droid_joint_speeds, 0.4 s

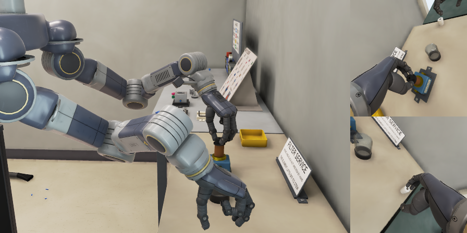R joints -35 58 75 105 -25 -98 -67, 504 -256 79, 0 0 -100, 97 26 0, 52, tips 15 13 124, 24 80 125, 6 80 125, -10 40 66, -21 39 60. L joints 37 63 -62 92 62 -79 -2, 546 111 120, 0 1 -100, -74 67 1, 15, tips 13 -32 124, 24 -62 125, 6 -62 124, -9 -41 58, -21 -41 52. Torso joints 576. Base. Camera 401 -905 491, 2 96 -28, 100 -2 -1

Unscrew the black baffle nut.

[0.00, 0.00, 0.00, 0.00, 0.00, 0.00, 0.00, 0.45, 0.000, 0.000, 0.000, 0.000, 0.000, 0.000, 0.000, 0.000, 0.000, 0.000, 0.000, 0.000, 0.000, 0.000, 0.000, -0.47, -0.03, -0.07, 0.19, -1.28, -0.84, 2.28, 1.00, -0.013, 0.061, 0.040, 0.008, -0.032, 0.017, 0.003, -0.029, 0.014, -0.002, -0.002, -0.002, 0.000, 0.000, 0.000, 0.001, 0.000, 0.000, 0.000]
